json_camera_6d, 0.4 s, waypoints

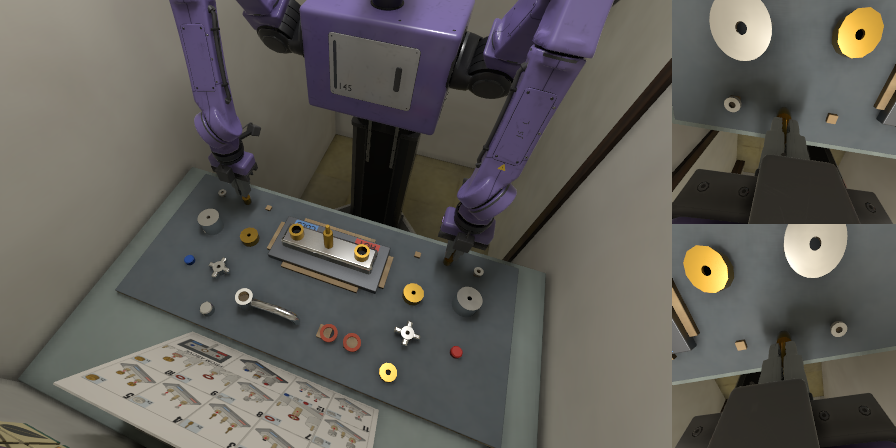R -238 -88 872, 1 55 83, -93 -29 21, 7. L 262 62 763, 1 55 83, -94 -29 21, 7. Base. Camera 744, -2 -55 -83
{"right": {"position": [-0.238, -0.088, 0.872], "rotation": [-0.359, 0.781, -0.511, -0.933, -0.293, 0.207], "gripper": 0.007}, "left": {"position": [0.262, 0.062, 0.763], "rotation": [-0.353, 0.782, -0.514, -0.935, -0.287, 0.207], "gripper": 0.007}, "base": [0.000, 0.000, 0.000]}

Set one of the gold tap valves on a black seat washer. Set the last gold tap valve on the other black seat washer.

{"right": {"position": [-0.197, -0.085, 0.808], "rotation": [-0.359, 0.781, -0.511, -0.933, -0.293, 0.207], "gripper": 0.000}, "left": {"position": [0.202, 0.034, 0.719], "rotation": [-0.353, 0.783, -0.513, -0.936, -0.286, 0.207], "gripper": 0.000}, "base": [0.000, 0.000, 0.000]}
